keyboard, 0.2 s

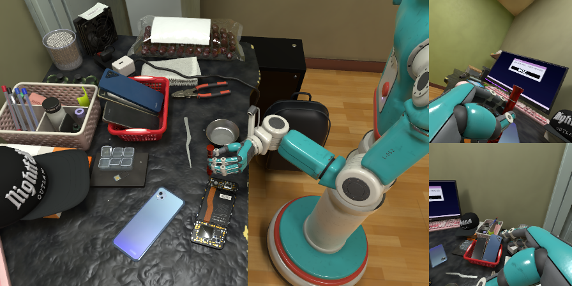R 66 288 688, -17 61 -77, -98 -5 17, 63, tips 10 -8 81, 14 69 82, 3 70 83, -8 70 80, -19 69 68. L 5 528 364, -99 2 -10, -9 26 96, 6, tips 12 -25 81, 13 -42 84, 2 -40 83, -9 -39 81, -14 -26 40. Camera 632, 2 80 60, 100 -2 0

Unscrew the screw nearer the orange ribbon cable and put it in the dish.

L> d1 r1 s1 e15 x6
